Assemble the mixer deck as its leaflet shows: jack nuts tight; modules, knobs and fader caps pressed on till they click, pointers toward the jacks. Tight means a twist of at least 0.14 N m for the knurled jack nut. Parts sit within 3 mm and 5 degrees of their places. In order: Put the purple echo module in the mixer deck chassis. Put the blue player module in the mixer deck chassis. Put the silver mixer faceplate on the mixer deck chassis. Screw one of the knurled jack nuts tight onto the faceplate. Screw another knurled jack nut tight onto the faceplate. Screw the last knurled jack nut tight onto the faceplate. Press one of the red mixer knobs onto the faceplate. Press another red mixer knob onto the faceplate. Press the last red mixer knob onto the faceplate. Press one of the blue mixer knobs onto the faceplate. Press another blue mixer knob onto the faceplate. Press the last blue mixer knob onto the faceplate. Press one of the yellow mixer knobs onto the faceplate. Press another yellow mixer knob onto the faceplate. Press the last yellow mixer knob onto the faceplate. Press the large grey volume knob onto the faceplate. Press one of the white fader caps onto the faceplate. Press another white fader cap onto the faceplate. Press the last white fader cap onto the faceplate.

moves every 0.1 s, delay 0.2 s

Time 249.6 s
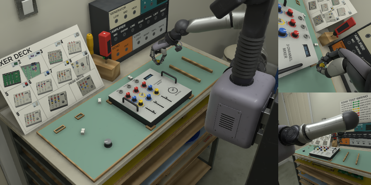C540 R513723567501600501402500517007t513528604i521547605m505550605r492536547e606659547

R469504424499458501500
R472506430499462501500
R475508439499467501500
R482509455499476500500
R488510470499485500500
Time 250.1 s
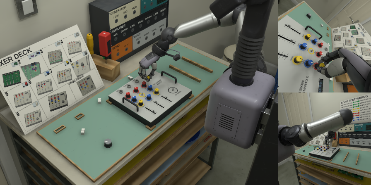C540 R501724537500600501408501460007t513528604i521547605m505550605r492536547e591654549

hold
hold
R499501497
hold
hold
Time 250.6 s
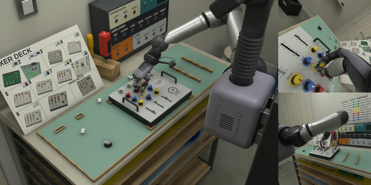C540 R496727525500600500419500441007t513528604i521547605m505550605r492536547e581655550

hold
R501502499500502503500
R502503499501504505500
R502505499501504505500
R502506499
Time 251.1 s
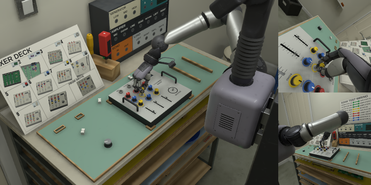C540 R496727525500600500419500441007t513528604i521547605m505550605r492536547e581655550

R501507499
R500508499
hold
hold
hold
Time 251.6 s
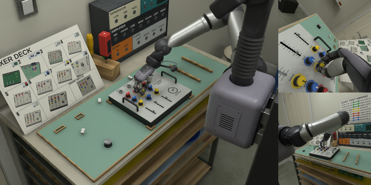C540 R496730525495600501417496444007t513529604i521547605m505550605r492536547e582655550

hold
R500500499
R500501499
R500505499
R500508499i496490496m500490495
R501512499
R501516499e497510502
